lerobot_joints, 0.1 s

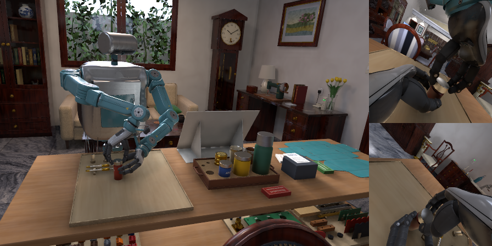R joints 94 -1 -103 46 72 -107 140, 585 -138 916, 0 0 -100, -8 -100 0, 37, tips 16 20 124, 25 72 125, 7 71 125. L joints 52 8 -69 66 2 -9 122, 588 -130 879, 8 -95 -31, -100 -9 0, 31, tips 16 -24 124, 24 -69 126, 7 -69 125. Torso joints 295. Base. Camera 1592 -426 1391, -82 50 -28, 50 86 6
{"right_j1.pos": 93.6, "right_j2.pos": -0.6, "right_j3.pos": -102.6, "right_j4.pos": 45.9, "right_j5.pos": 72.3, "right_j6.pos": -107.1, "right_j7.pos": 139.7, "right_grip.pos": 38, "right_thumb_x.pos": 15.7, "right_thumb_y.pos": 19.8, "right_thumb_z.pos": 124.3, "right_index_x.pos": 24.6, "right_index_y.pos": 71.8, "right_index_z.pos": 125.2, "right_middle_x.pos": 6.8, "right_middle_y.pos": 70.9, "right_middle_z.pos": 125.2, "left_j1.pos": 51.9, "left_j2.pos": 7.9, "left_j3.pos": -68.5, "left_j4.pos": 66.3, "left_j5.pos": 2.1, "left_j6.pos": -8.8, "left_j7.pos": 121.8, "left_grip.pos": 32, "left_thumb_x.pos": 16.0, "left_thumb_y.pos": -23.5, "left_thumb_z.pos": 124.4, "left_index_x.pos": 24.0, "left_index_y.pos": -69.0, "left_index_z.pos": 125.6, "left_middle_x.pos": 6.7, "left_middle_y.pos": -69.3, "left_middle_z.pos": 125.1, "t1.pos": 295.0, "forward.pos": 0.0, "left.pos": 0.0, "turn_left.pos": 0.0}

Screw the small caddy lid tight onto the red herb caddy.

{"right_j1.pos": 93.7, "right_j2.pos": -0.5, "right_j3.pos": -102.6, "right_j4.pos": 46.0, "right_j5.pos": 72.3, "right_j6.pos": -107.1, "right_j7.pos": 139.8, "right_grip.pos": 45, "right_thumb_x.pos": 15.7, "right_thumb_y.pos": 17.6, "right_thumb_z.pos": 124.3, "right_index_x.pos": 24.5, "right_index_y.pos": 74.7, "right_index_z.pos": 125.2, "right_middle_x.pos": 6.8, "right_middle_y.pos": 73.8, "right_middle_z.pos": 125.1, "left_j1.pos": 51.9, "left_j2.pos": 7.9, "left_j3.pos": -68.6, "left_j4.pos": 66.4, "left_j5.pos": 2.2, "left_j6.pos": -8.9, "left_j7.pos": 121.8, "left_grip.pos": 17, "left_thumb_x.pos": 18.3, "left_thumb_y.pos": -43.7, "left_thumb_z.pos": 119.2, "left_index_x.pos": 22.7, "left_index_y.pos": -58.8, "left_index_z.pos": 123.1, "left_middle_x.pos": 6.1, "left_middle_y.pos": -60.4, "left_middle_z.pos": 121.9, "t1.pos": 295.1, "forward.pos": 0.0, "left.pos": 0.3, "turn_left.pos": 0.0}
